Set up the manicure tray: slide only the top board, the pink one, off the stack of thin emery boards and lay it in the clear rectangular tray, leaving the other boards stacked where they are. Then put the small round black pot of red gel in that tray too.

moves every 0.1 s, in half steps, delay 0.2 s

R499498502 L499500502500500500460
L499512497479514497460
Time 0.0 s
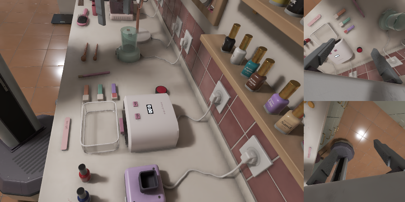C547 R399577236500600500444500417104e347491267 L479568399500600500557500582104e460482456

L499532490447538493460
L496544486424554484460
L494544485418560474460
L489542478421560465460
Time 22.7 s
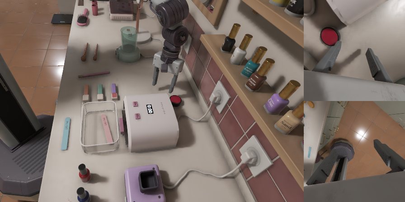C547 R399577237500600500444500417104e347491267 L528636392494597477410505544069e483538438

L541492473472450514500
L539496472479464509500
L533502478485476506500
L524502486492488502500
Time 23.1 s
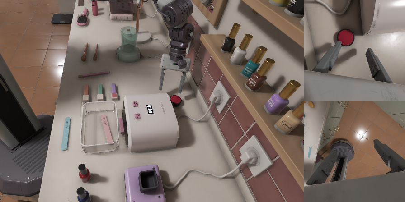C547 R399577237500600500444500417104e347491267 L537635387497590456400501509069e483545439

L514500492
L504498498
hold
hold
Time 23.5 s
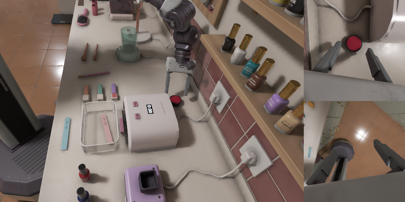C547 R399577236500600500444500417104e347491267 L541636384498588453400500504069e483547433

hold
hold
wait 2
L496498500
hold
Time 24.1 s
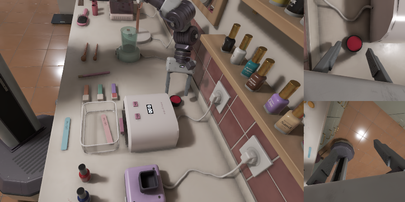C547 R399577237500600500444500417104e347491267 L541636384498588453400500504069e483547434

hold
L496500500
L497504498
L495508497
L496508495
L496508495
L496508495
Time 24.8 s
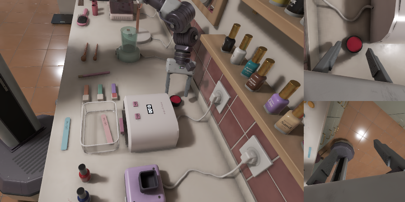C547 R399577236500600500444500417104e347491267 L541637384498588453400500504069e483549432

L496508495
L496508495
L496510495
L496508495
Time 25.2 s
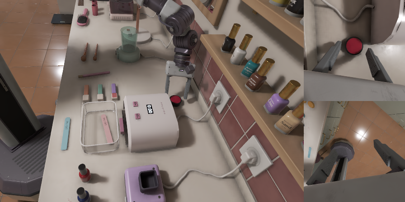C547 R399577236500600500444500417104e347491267 L541639382498588453400500504069e483550430

L496508495
L496508495
hold
hold
